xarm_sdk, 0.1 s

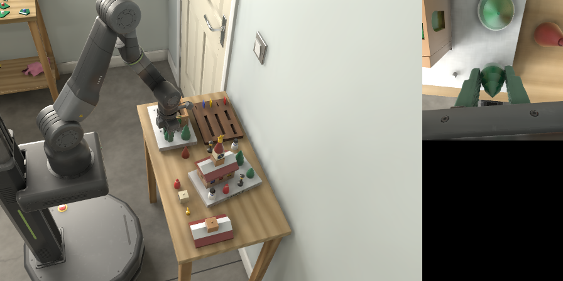R 436 60 55, 0 0 -100, 21 -98 0, 31. Base. Camera 210 -938 1273, 24 59 -77, 95 -30 7
arm.set_servo_cartesian([435.6, 59.8, 55.1, -179.9, 0.0, 11.9])
arm.set_gripper_position(240)
base.move(0.0, 0.0, 0.0)

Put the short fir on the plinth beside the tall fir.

arm.set_servo_cartesian([434.5, 59.7, 51.6, -179.9, 0.0, 11.9])
arm.set_gripper_position(179)
base.move(0.1, 0.0, 0.0)
